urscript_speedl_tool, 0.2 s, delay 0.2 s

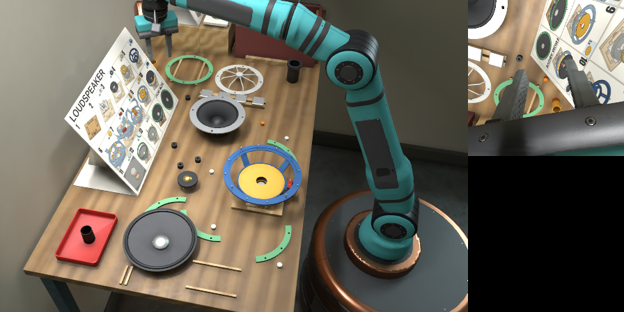R -196 785 1129, 0 100 -1, -93 0 -36, 44. Base. Camera 1848, 2 73 68, 100 -3 0

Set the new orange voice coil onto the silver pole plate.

speedl(in_tool([-0.234, -0.042, 0.039, 0.01, -0.01, 0.47]), a=5)
rq_move(153)
set_base([0.000, 0.000, 0.00])
